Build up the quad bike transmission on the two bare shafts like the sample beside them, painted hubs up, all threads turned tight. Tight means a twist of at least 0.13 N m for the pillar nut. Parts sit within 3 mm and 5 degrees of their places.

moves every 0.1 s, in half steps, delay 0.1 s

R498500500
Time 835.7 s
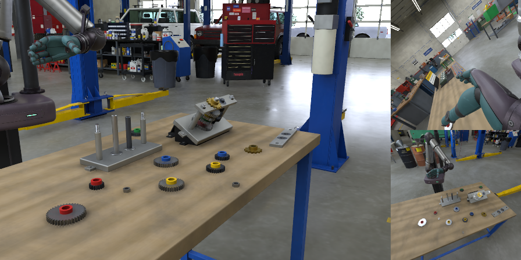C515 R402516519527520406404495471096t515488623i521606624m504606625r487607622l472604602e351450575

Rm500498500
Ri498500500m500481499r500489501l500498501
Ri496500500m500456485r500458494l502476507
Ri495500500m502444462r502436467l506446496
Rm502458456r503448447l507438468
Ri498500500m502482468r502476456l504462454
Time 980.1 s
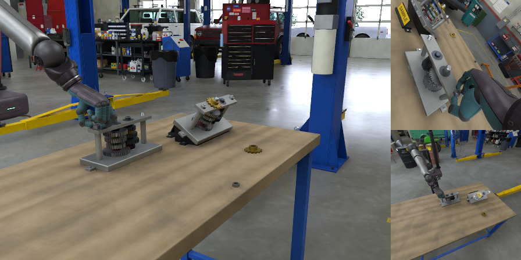C515 R430571510498600499598502517011t518529606i517565608m506543574r490541566l479539559e332474521

R498494498504360498500
R496496498504364498500t500505500i501495500
R496498500502390500500
R496500500502424500500i501495500
R496500502502468500500t500501500i500500499
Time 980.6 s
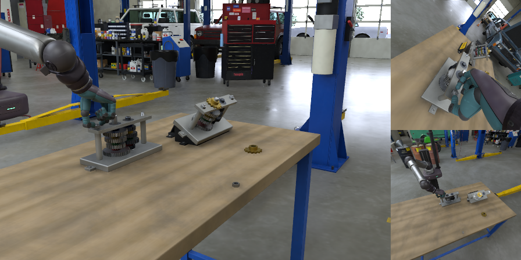C515 R431570510500600499546500589005t518533606i518562608m506543574r490541566l479539559e341495509

R496500500502508502500t500500499i500496498
R496500500502560500500t501504497i501493496m500500497r500500497l500500498
R496500500500602500500i501493497l501500497
R494500497500628500500t501506498i502492497m500500497r500500497
R494500499500640500500t500507498m500500497r500500497l501501497
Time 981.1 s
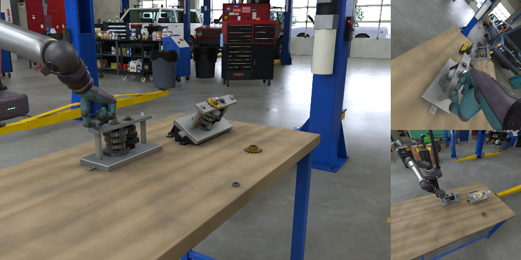C515 R431570510500600500568501573005t518533605i518561608m506543571r490541563l479539557e334485512

R494502501500642500500t500507497i501491496m500500497
R492504501500640498500t500508497i501490496m500500497r500500497l500500498
R494502501500622496500m500500497r500501497l500500498
R494502501500604496500
R494502501500590498500i502490495m500500497r500501497l500501498e571460651
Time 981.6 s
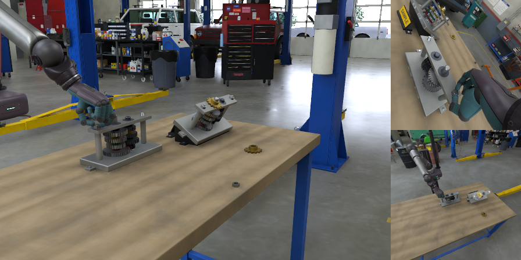C515 R430570509499600500599501485005t518533605i518561608m506543567r490541559l479539554e337464538

R496502502500584500500e575478651
R496502502500584500500e578496649
R496502504498582500500m500501498r500501499l500501499e576510645
R496502504498586500500e574526639
R496502502498598500500
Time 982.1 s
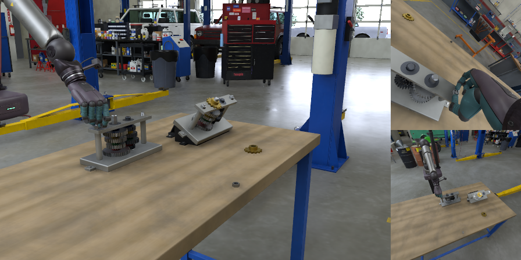C515 R430570509500600501572501431005t518533605i518561608m507544563r490542557l478541552e352463567

R496502502498612500500
R498502502498626502500
R498502504498634502500t500507498i501491496l500501499
R498502504498616502500t500503499i501496498l500501500
R498502504498586500500t500499500i500501500l500500501
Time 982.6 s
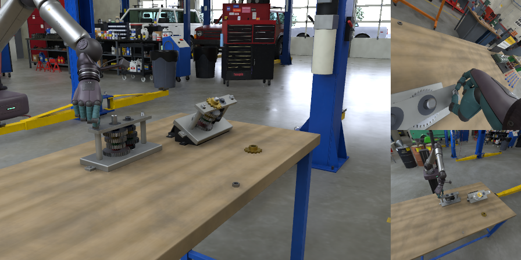C515 R430570510500600501496501400005t518533606i518561608m507544563r490542556l478542551e369479589

R498502502498552500500t500497501i500503500l500499501
Rt500496500i499504500l500499500
R498500502
Ri500503500m500500501r500500501
Rm500499505r500499504l501498502
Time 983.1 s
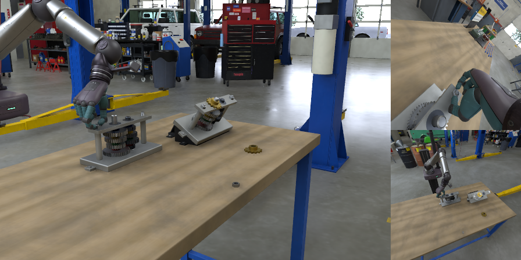C515 R430570510500600500466500406011t517529606i517565608m507544563r490542556l478541551e373484590

Ri500501500m500498507l501499505
R498498500500496500500t500500501m500499507r500497504l501499505
R498498498500488500500m500500506r500499505
R498498498500468500500m500501504r500499505
R496498498500428500500m500501503r500501503l500500502
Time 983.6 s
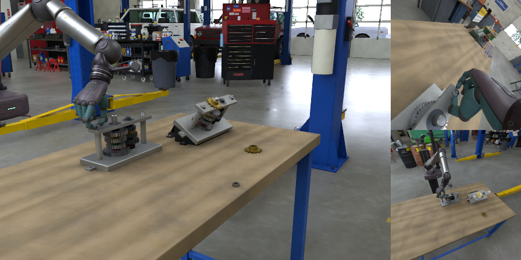C515 R430570510500600500470500405011t518529606i517566608m507543572r490540563l478539557e372483590

R496498498500392500500r500500502
R496500500502368500500
R498500500500366500500l501500501
R498496498498382498500
R500494500498398496500
